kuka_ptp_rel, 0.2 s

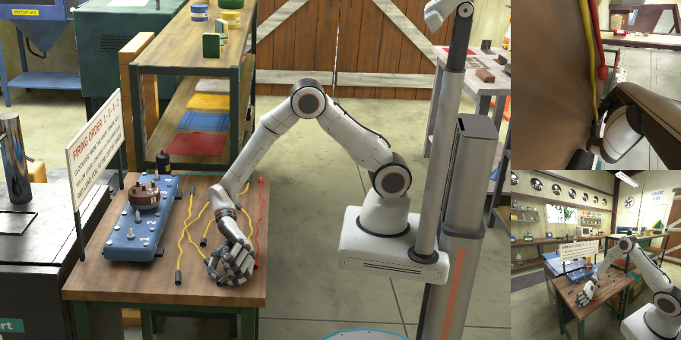R joints -12 42 106 41 89 117, 502 343 8, 26 80 -53, -95 31 0, 3, tips 25 48 154, 25 84 156, 9 62 103, -14 57 92, -30 56 83. Torso joints 529. Base. Camera 121 1640 1007, 20 -88 -43, -97 -23 2

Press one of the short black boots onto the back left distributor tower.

GRIP(0.0)
SET_thumb({thumb_x 0.7, thumb_y 6.7, thumb_z -3.0})
SET_index({index_x 1.1, index_y -5.8, index_z -2.9})
SET_middle({middle_x 0.0, middle_y -0.1, middle_z -2.4})
SET_ring({ring_x 0.0, ring_y 0.0, ring_z -2.2})
SET_little({little_x 0.4, little_y 0.4, little_z -2.1})
